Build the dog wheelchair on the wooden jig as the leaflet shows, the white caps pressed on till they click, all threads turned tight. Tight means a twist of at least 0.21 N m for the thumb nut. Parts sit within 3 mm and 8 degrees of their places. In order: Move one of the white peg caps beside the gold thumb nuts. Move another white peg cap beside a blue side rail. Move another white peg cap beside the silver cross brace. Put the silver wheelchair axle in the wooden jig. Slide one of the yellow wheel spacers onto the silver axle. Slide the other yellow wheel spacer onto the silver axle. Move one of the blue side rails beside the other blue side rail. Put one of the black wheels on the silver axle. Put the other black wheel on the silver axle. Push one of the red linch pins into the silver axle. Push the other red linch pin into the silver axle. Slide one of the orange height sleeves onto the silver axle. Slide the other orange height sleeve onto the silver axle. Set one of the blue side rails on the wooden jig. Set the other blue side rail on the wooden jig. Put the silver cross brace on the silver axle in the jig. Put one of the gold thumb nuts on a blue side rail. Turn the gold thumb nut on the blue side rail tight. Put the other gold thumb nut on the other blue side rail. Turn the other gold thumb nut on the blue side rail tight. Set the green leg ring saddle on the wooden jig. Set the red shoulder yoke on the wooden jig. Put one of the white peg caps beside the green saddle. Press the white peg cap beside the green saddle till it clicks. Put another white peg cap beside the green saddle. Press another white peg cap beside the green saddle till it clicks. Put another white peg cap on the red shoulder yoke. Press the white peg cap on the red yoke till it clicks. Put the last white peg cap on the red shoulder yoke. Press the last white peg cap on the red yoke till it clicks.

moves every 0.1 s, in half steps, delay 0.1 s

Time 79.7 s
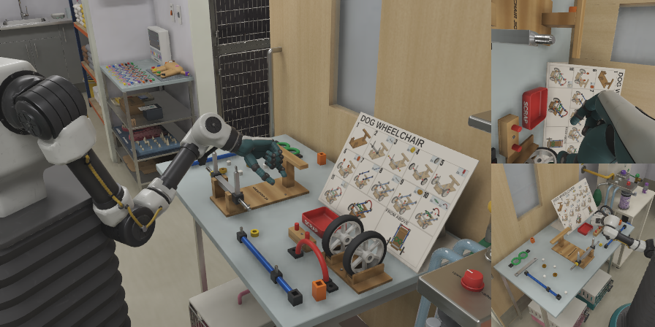C525 R515645526560564452559505580027t515518624i515575626m506544574r490541566l478539560e425647479

hold
hold
hold
hold
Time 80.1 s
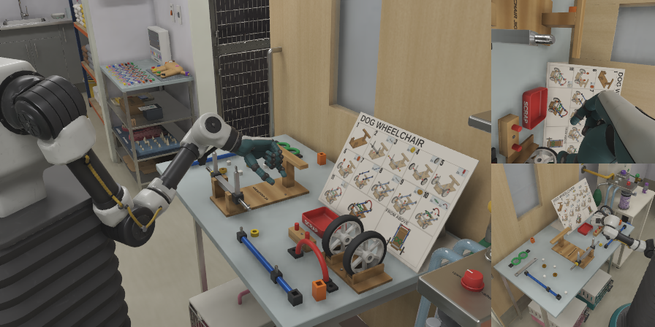C525 R515645526560564452559505580027t515518624i515575626m506544574r490541566l478539560e425647479

hold
hold
R490498498500492500500
R482498495501482502500
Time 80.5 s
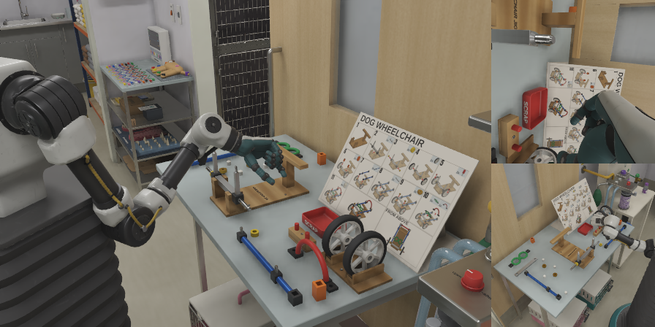C525 R515645526560564452559505581027t515518624i515575626m506544574r490541566l478539560e425647479

R473496490501472502500
R468496489504466503500
R465496488504462503500
R464496488502462504500
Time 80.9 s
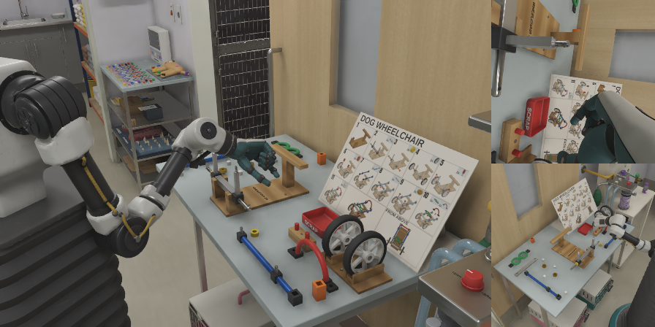C525 R510646525568565466541505591027t515518624i515575626m506544574r490541566l478539560e422650472

R466496489502462504500
R466496489502462504500
R466496489504460503500
R467496491504460505500
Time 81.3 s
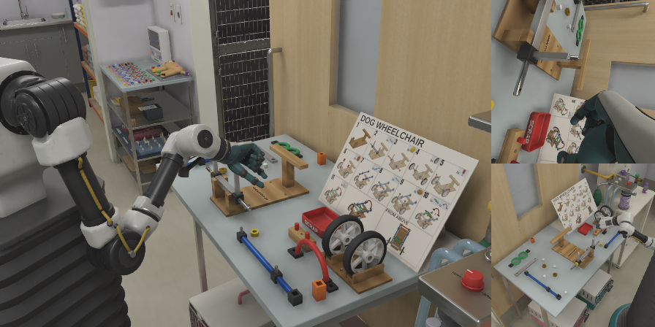C525 R503645523573567486515504599027t515518624i515575626m506544574r490541566l478539560e423651458

R467498491503462505500
R469498490502462504500
R469504490502462504500
R469514490503462505500
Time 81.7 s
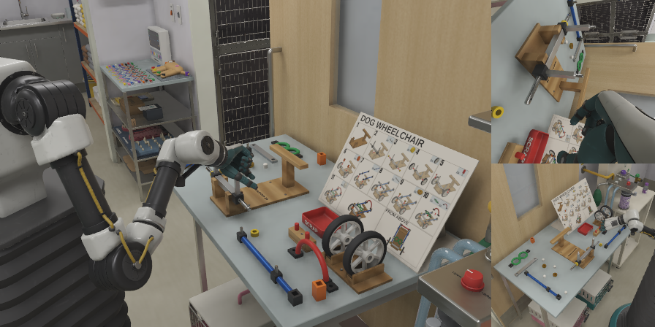C525 R496646521572569509485502599027t515518624i515575626m506544574r490541566l478539560e434643431

R469538490503464505500
R472564493502466504500
R481588498503476501500
R489600501503488501500
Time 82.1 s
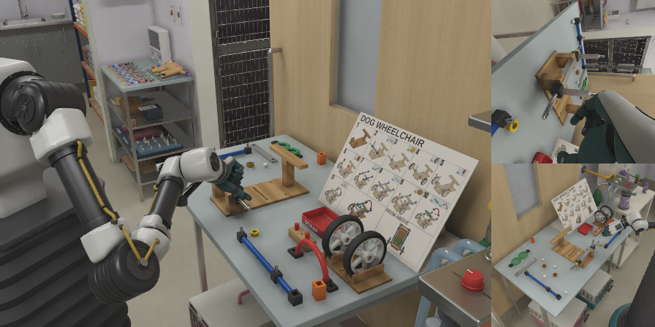C525 R491655520567570525464501593027t515518624i515575626m506544574r490541566l478539560e440634416

R495594503501496502500
R497576504
R499552503
R499532503
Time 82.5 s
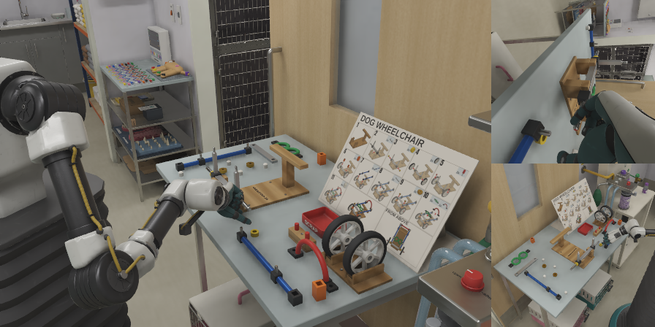C525 R490673520565571527461500592027t515518624i515575626m506544574r490541566l478539560e429640418

R498514501
hold
hold
hold
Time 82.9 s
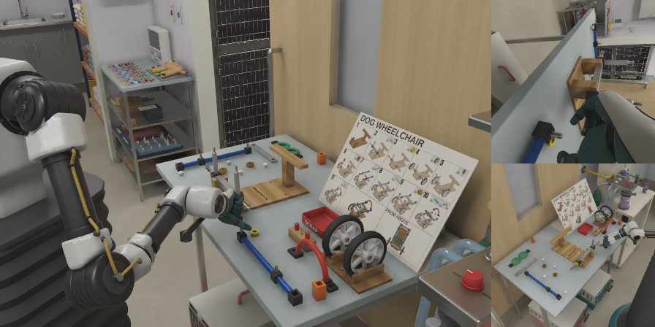C525 R490676520565571527461500592027t515518624i515575626m506544574r490541566l478539560e427641419

hold
hold
R501498506
hold
